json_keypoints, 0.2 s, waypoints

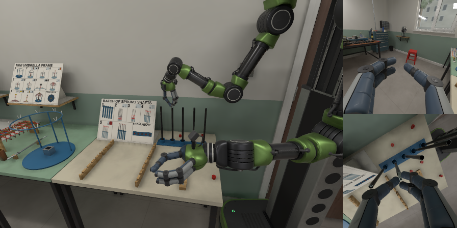R 576 -282 1015, -15 -2 -99, -83 55 11, 0, tips 0 -9 146, 12 11 148, -12 5 145. L 604 331 1045, 87 49 -8, 49 -87 -3, 16, tips 0 17 146, 12 -16 147, -12 -16 146. Base. Camera 562 679 1364, 1 -92 -40, -100 -1 -2
{"right": {"points": [593.3, -279.7, 1133.4, 583.9, -287.0, 1013.5, 567.4, -276.0, 1015.8], "thumb": [0.0, -8.8, 145.8], "index": [11.5, 10.8, 147.6], "middle": [-11.5, 5.2, 144.8]}, "left": {"points": [499.4, 272.5, 1054.8, 612.5, 315.2, 1044.6, 594.9, 346.8, 1045.6], "thumb": [0.0, 17.1, 145.7], "index": [11.5, -16.0, 146.9], "middle": [-11.5, -16.1, 146.4]}, "base": [0.0, 0.0, 0.000]}

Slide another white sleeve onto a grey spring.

{"right": {"points": [583.2, -227.0, 1128.6, 576.3, -236.2, 1008.4, 554.4, -221.5, 1011.5], "thumb": [0.0, -12.8, 145.8], "index": [11.5, 14.8, 146.5], "middle": [-11.5, 10.2, 144.8]}, "left": {"points": [499.3, 272.7, 1054.7, 612.5, 315.4, 1044.5, 594.8, 347.1, 1045.5], "thumb": [0.0, 17.2, 145.6], "index": [11.5, -16.1, 146.9], "middle": [-11.5, -15.4, 146.1]}, "base": [0.0, -0.2, 0.000]}
